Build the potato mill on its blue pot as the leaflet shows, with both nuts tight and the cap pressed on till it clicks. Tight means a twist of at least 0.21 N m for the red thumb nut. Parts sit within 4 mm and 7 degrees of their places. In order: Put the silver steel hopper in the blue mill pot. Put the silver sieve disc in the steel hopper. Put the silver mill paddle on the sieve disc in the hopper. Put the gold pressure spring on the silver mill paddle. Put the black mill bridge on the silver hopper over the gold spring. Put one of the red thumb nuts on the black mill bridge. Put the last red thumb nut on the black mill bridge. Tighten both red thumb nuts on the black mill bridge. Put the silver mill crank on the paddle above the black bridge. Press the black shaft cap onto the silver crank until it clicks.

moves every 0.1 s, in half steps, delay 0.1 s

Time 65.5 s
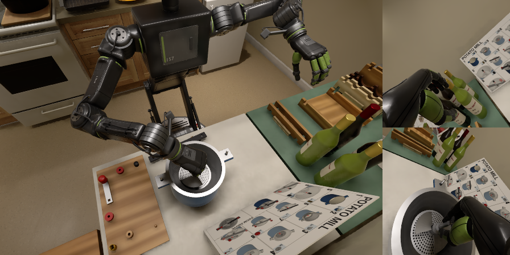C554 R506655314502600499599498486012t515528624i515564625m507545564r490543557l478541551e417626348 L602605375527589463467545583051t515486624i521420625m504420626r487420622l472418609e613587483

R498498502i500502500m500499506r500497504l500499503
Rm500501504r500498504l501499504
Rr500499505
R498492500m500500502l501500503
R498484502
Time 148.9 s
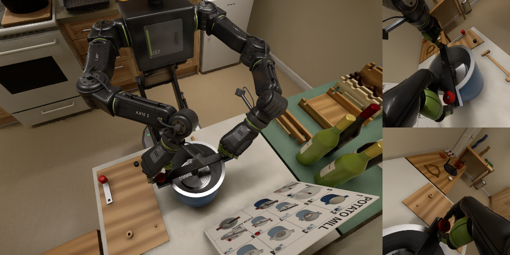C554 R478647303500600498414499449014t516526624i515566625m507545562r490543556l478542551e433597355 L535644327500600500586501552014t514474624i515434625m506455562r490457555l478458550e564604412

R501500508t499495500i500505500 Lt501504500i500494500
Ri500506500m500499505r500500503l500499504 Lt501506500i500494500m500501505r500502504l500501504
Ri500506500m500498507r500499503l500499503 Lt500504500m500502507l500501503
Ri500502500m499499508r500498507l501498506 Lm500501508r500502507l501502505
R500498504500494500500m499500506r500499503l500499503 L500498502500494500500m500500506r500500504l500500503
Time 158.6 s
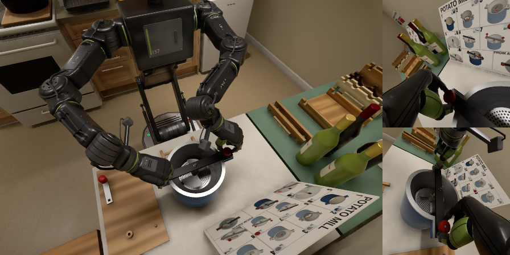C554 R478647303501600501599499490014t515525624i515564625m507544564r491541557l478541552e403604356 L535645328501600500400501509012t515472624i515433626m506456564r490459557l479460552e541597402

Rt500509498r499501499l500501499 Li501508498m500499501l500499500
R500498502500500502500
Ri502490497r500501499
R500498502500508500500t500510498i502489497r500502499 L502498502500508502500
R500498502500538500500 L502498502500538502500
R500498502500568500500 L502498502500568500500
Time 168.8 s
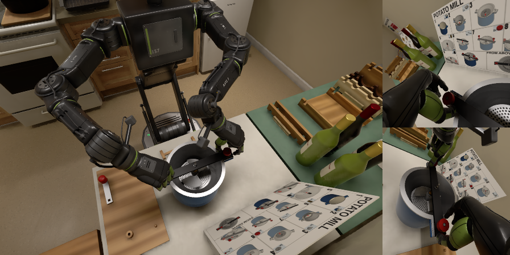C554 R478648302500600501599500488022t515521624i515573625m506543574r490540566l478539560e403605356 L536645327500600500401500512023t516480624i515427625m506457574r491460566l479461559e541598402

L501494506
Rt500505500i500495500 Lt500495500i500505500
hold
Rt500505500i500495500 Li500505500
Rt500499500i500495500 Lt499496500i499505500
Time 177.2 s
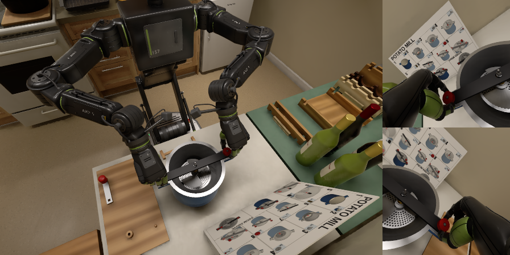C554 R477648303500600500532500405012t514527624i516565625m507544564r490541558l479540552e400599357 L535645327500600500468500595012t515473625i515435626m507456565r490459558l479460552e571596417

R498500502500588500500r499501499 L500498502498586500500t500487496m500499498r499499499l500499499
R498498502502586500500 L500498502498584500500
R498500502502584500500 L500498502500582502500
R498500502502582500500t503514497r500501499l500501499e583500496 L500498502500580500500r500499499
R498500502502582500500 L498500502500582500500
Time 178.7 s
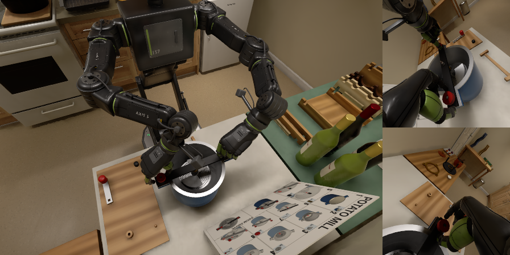C554 R477648303500600500414500449023t515519624i516572625m507544568r490541561l478540555e433598355 L535645327499600500586501551025t515480624i515425625m507456568r490460561l479461555e563604412

R500498502498454500500t500501500r500500502l500500502 L500496502500454498500i501500500m500501505r500500502l500500502
R500498502500428500500t500501500r500500502 L502496502500426500500i500501500
R500496502500418500500i499500500m500500501r500500502 L500496504498418502500i500502500r500500502l500500502e546478536
R500496502500418500500r500500502l501500502 L500496504498420502500i500503501m500500501r500500502
R498498502500420498500r500500502e429496504 L500496502500420500500r500500502l501500502
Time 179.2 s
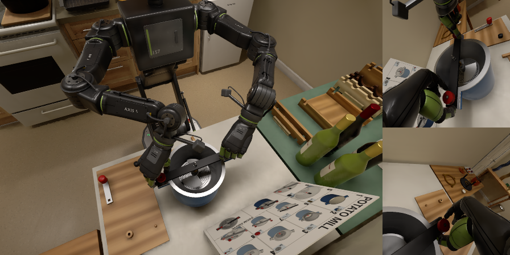C554 R477648303499600500460500408022t515521624i515573625m506543574r490540564l478540558e416598354 L535645327500600499541500591023t515479624i515426625m506457574r490460564l478461558e574600420

R500498500500418498500r500500502 L498498502502418500500r500500502e495494495
R500496500498414500500l500499501 L498498502502414502500l500500501
R500496502498412500500 L500498502500410502500
R502500502500410498500 L500498502500408500500
R502498502500410498500 L500498504500408498500
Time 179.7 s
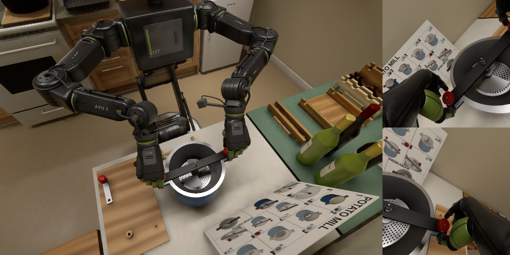C554 R477648303499600500530500405022t515521624i515573625m506543574r490540566l479539560e398599357 L535645327500600500471500596023t515479624i515427626m506457574r490460566l478461560e569597416

R502496500500412498500 L502498504502410498500
R502496500500418498500e494502501 L502498504502416500500
R502496500500420498500 L502500504502418500500
R502496502498418500500 L501500506502418500500
R504498504498416500500 L499500506502418500500
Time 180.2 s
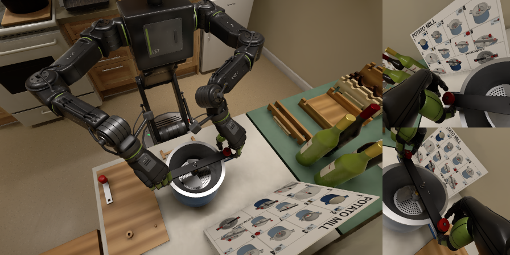C554 R477648302500600500589500454022t515521624i515573625m506543574r490540566l479539560e397602358 L536645327500600499411500545023t515479624i515427626m506457574r490460566l478461560e551597405

R504496504500434498500e550530488 L499498506502436500500
R502498504500468500500 L499500506502470500500
L501498506500492498500
hold
Rt500505500i500495500 Lt500495500i499507500
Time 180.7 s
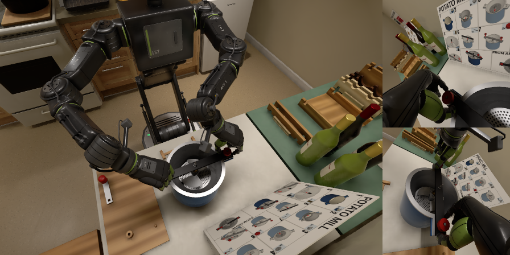C554 R478648303500600500600500490022t515521624i515573625m506543574r490540566l479539560e403605356 L536645328501600500400501510022t515479624i515427626m506457574r490460566l478461560e541598401

hold
Rt500505500i500495500 Lt500495500i500507499
Rt500504500i500495500 Lt500496500i501508499
Rt500499500i500495500 Lt500496500i500502500
Rt500501500i500499500 Lt501496499i501506499
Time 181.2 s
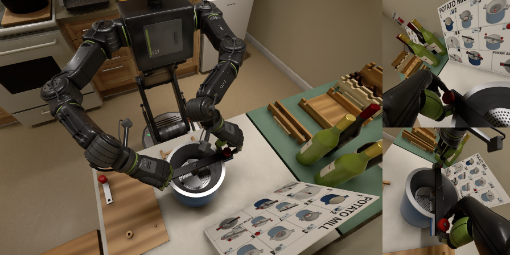C554 R478648303500600500600500490015t515525625i515567626m506543574r490540566l479539560e403605356 L535645328501600500401501510014t515474625i515434626m506457574r490460566l478461560e541598401

Rt500506499i500495499r500500499l500500499 Lt501492498i501510497m500500497r500500497l501500498
Rt501512497i501491497m500500497r500500497l501500497 Lt501495499i501507498
R500498502500518500500t501513497i502490497 L500498502500518502500m500500497r500500497l501500497e517490506
R500498502500552500500t501513497i502489497m500500497r500500497l501501497 L500498502500552502500m500500497r500500497
R500496504500576500500m500500497r500500497l501501497 L502498502500574502500t500494498i501508498m500500497l500500497
R500498504500582500500i501489497m500500497r500500497 L502498502500582502500t500496499i501506499m500500497r500500497
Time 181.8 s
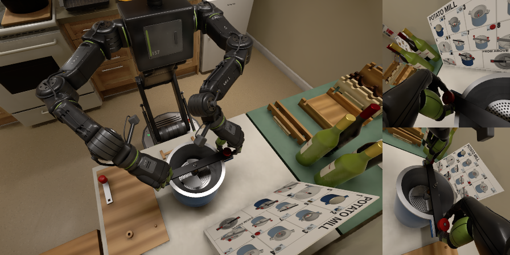C554 R478648303500600500591501459012t514527624i516566625m506544570r490540562l479540556e397604358 L536645328500600500409500541013t516473624i515434625m507456569r490460561l479461556e552596405

R500498502500582498500t502513497i501487497m500500497r500500497l500500498 L500498502498582500500m500500497r500499498l500499498
R500498502500584498500t503513497m500500497r500500497l500500498 L500498502498582500500t499495499e566498538
R498498502500590500500m500500497l500500498 L500498502500586502500r500499499l500499499
R498498502500594500500m500500497r500501498l500501498 L500498502500592502500
R500498502500592500500 L500498502498592502500i501507498
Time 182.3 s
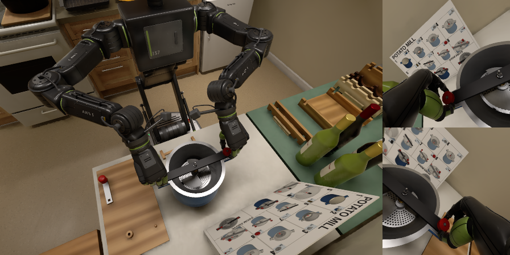C554 R477648303500600500534500406012t515527624i515565626m506544565r490540558l479540553e399600357 L535645327500600500467500594013t515473624i515434626m507456566r490459559l479460554e569597416

R500498502500588500500m500501498l500501499e535498492 L500498502498588502500t500494499i501508498m500499499l500499499e533508526
R498500502502588500500r499501499l500501499 L500498502500586500500t500495499i501507498r500499499
R498500502502586500500 L500498502498582500500t500493498i501508498m500499498
R498500502500584500500e582498492 L500498502498582502500t500492498i502509498r499499498l500500499
R498500502502584500500i501489496r500502499 L500498502500582500500t500490497i502511497m500500498
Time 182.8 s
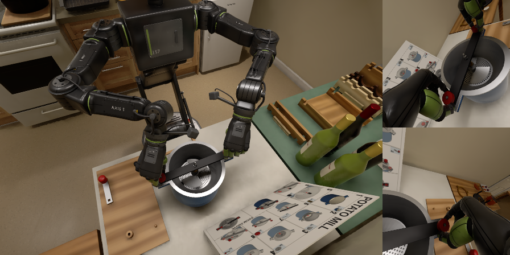C554 R477648303501600500456500410013t515526625i515564625m506545563r490542556l478541551e416600354 L535645327500600500544500590013t516473624i515435625m507455565r490458558l478459552e574602419

R498500502502584500500 L498500502500584498500t499492498i502509497l500499499
R498500504502582500500t502512497i501491497 L498500502500584500500t499493499i501508498
R498500504500556502500t501505499i500496500r500499500e562494505 L498500504498558500500t499497499i500503499l501500500
R500500504500524502500t500499500i500501501 L498500504498526500500t500501500i500499500m500500501l500501501
Rt501497500i500503500 Lt500502500i500496501
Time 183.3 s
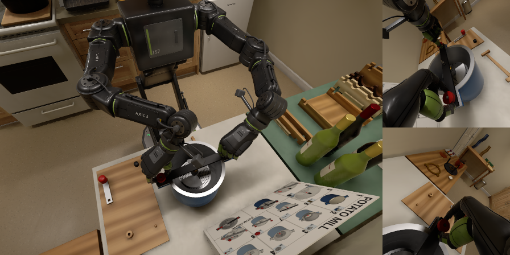C554 R477648303500600500414500449015t514525625i515565626m506545563r490542556l478541551e433599355 L535645327499600499586501551014t517474624i515435625m507455564r489458557l478459552e563605412

Rt501496500i500505500 L498498504t499504500i500495500
Rt501494500i500508500m500500503r500500503l500500502 Lt499506500i500492500m500500502r500500502l500500502
Ri500506500m500499507r500499503l500499503 Lt499504500i500492500m500500506r501503504l500500503
R500498502i500503500m500498508r500498507l501498506 Lt499501500i500494500m500501507r501502506l501501505
Rt500497500m500499507r500499505 Li500496500m499501507r500500504l501501503
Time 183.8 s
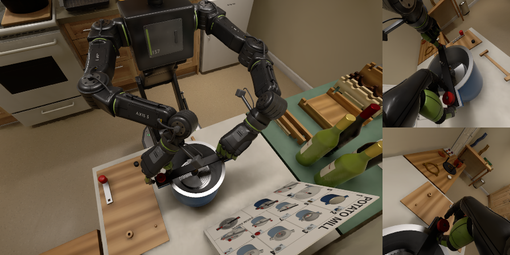C554 R477648303500600500414500449024t515519625i515573625m506543570r490540562l479540556e433599355 L535645327500600500586500551024t515480624i515425625m507456571r490460562l478460556e563605411

Rr500500504l500500503 Lr500500504
Rr500500502l500500502 Li500499500l500500502
Rt500500499m500501502r500500502 Lm500500501r500500502
Rr500500502 Li500501500r500500502
R500498502500498500500t500502500l500500501 L500498504500498500500r500500501l501501501
R500498502500472500500 L502498502500470498500i500502500
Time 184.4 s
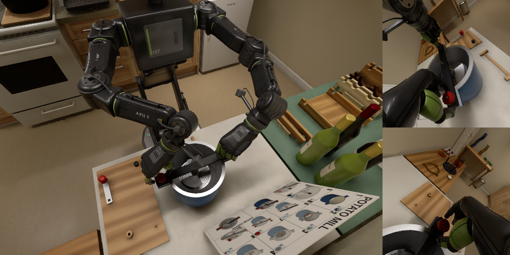C554 R477648303500600500414500449025t515519624i515573626m506544574r490540565l479539559e433599355 L535645327500600500586500551024t515479624i515424625m506457574r490460566l478460559e563605412

R498498500500438500500t500502501 L502498502500436498500i500502500e550496536
R498498502498420500500 L502498504500422500500i500502500
R498498504498418500500e422492499 L500498504500420502500i499502500
R498498502500420500500 L498498502500420502500
R500498500500420500500 L498498502500418500500
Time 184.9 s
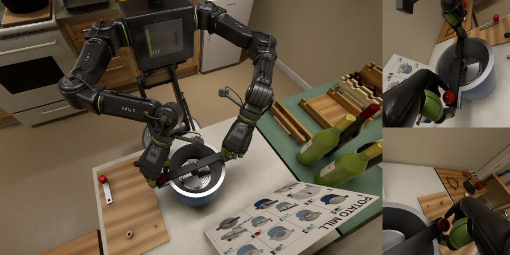C554 R477648303500600500460500409023t515521625i515573626m506544574r490541566l478539559e414598355 L535646328500600500541500591023t515479624i515427625m506457574r490460566l479461559e574601420

R502496500500414498500 L498498502500414500500e491500489
R500496500500408498500e428504514 L500496502500408500500
R500496502498408500500 L500498504500406500500
R502494502498408500500 L500494502500406500500
R502498502500410498500e469504508 L500500504502410500500
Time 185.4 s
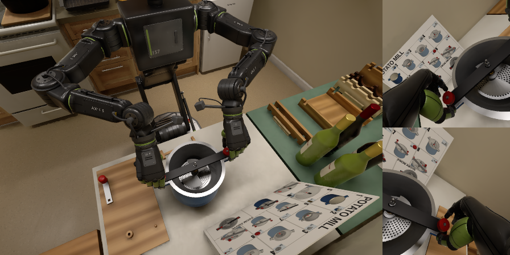C554 R477648303499600500540500408023t515521625i515573626m506544574r490541566l478539559e397600358 L535645327500600500460500592022t515479624i515427625m506457574r490460566l479461559e567598414

R502498500500416498500 L502498504502416500500
R502496500500420498500 L502498504500418500500
R502496502500420500500 L502500504502418498500
R502496502500418500500 L499498506502418498500
R504496502498424498500 L499500506502424500500
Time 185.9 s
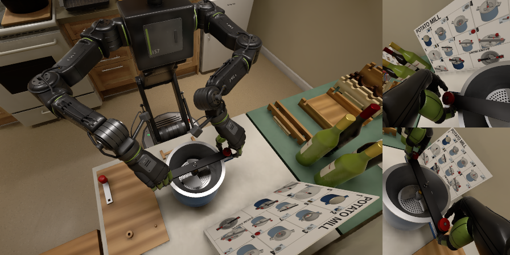C554 R477648303499600500593501462023t515521625i515573626m506544574r490541566l478539559e399603357 L536645327500600499407501537022t515479624i515427625m506457574r490460566l479461559e548598404

R504496502498454498500 L499500506502454500500
R502496504500484500500
L501498506500498500500
Rt500505500i500494500 Lt500496500i500505500
hold
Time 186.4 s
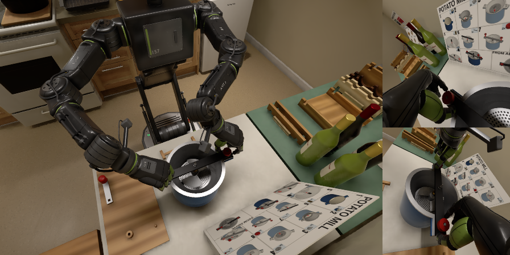C554 R478648303500600501600500490022t515521625i515573626m506544574r490541566l478539559e403604356 L536645328500600500400500510022t515479624i515427625m506457574r490460566l479461559e541599401

Rt500505500i500494500 Lt500496500i500505500
Rt500505500i500494500 Lt500496500i500505500
Rt499500500i500494500 Li500505500
Rt500504499i501496499 Lt500496500i501500500
Rt500509497i501492497m500500498r500500498l501500499 Lt500498500i501504499
